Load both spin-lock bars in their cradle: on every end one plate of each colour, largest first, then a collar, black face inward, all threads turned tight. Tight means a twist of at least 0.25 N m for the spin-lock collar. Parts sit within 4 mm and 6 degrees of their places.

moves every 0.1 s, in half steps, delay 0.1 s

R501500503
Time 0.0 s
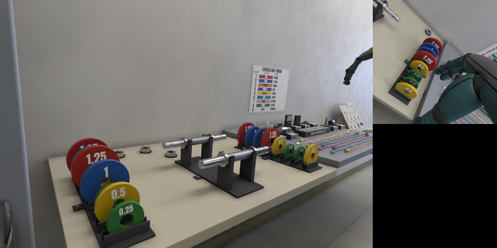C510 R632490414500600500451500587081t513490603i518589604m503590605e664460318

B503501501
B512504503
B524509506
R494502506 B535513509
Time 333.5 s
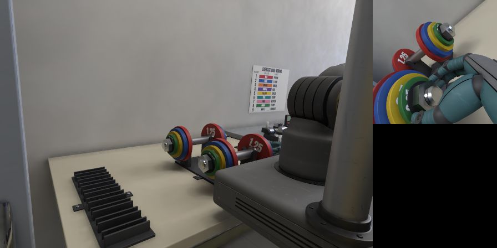C510 R570549427419500441442518579046t513508605i520567605m505567606e625479396

Rt500504500i500495500m501494500
Rt500504500i501500500m501500500
Rt500504500i500501500
Rt500501500
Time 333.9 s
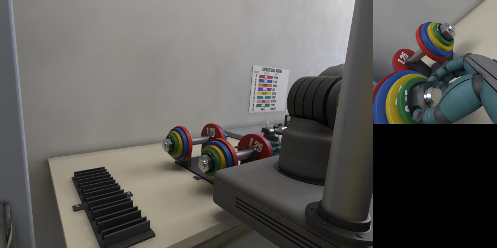C510 R570549428419500441442518579040t513512605i520565606m506565606e626479396

Rt501513497i499491498m499490497
Rt502528492i499482496m499482494
R500498500495500496500t503538486i498477494m499477492
R500500500472500480500m499479492
R499500502446500459500t504538485i498478494m499478492
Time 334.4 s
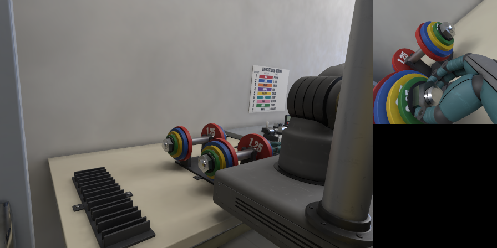C510 R569549427419500441442521579035t512515604i520563605m506563605e625479396

R499502502426500445500i498479494
R497502500420500440500t507538485
R498502499418500439500
R498504499422500441500t514538485i496482495m497476491
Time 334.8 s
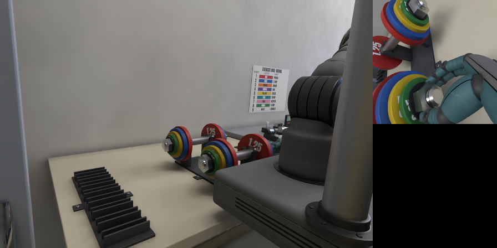C510 R569549428419499441459573555034t502515603i522559605m508565606e612464401

R501502498444500458500t518538485m496475490
R502502497t521539485i496484495
hold
hold
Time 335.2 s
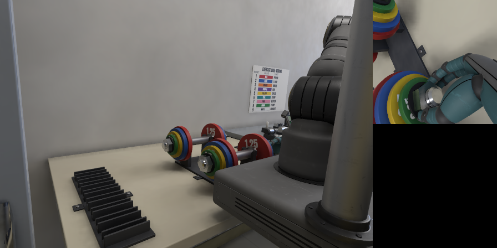C510 R569550428419500441474590536035t509515604i520562605m504564606e605461404

Rt511538484i498479494m501477491
hold
hold
R498498499
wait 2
R496498499479500485500
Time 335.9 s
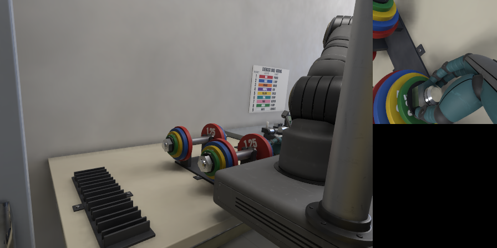C510 R569550428419500441474590536035t513515604i519562605m506564606e605461404

R496498499463500473500
R496498499467500474500
Rt513538484m497475490
hold
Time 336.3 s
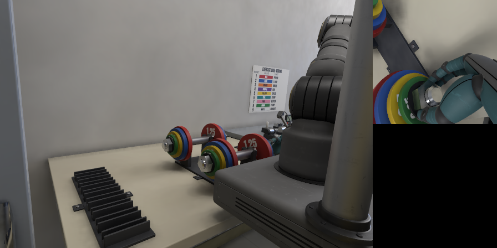C510 R569550428419500441484596522035t508515604i520562605m507565606e601460405

hold
Rt516539484
hold
R498498499
